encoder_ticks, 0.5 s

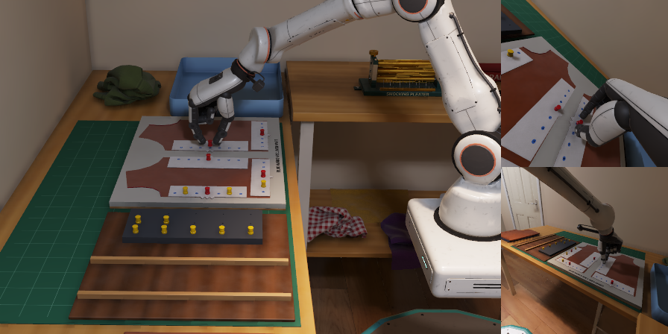R joints 33 25 96 27 32 -71, 669 -310 49, 3 -11 -99, 100 0 3, 6, tips 22 47 176, 22 85 178, 9 64 95, -14 57 86, -31 57 77. Torso joints 347. Base. Camera 562 1293 785, 0 -89 -46, -100 0 1
2423,2327,3138,2360,2412,1245,6,22,47,176,22,85,178,9,64,95,-14,57,86,-31,57,77,347,0,0,2048

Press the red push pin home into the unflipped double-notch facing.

2446,2347,3062,2245,2575,1294,6,22,47,176,22,85,178,9,62,105,-14,57,92,-30,55,85,347,0,0,2048
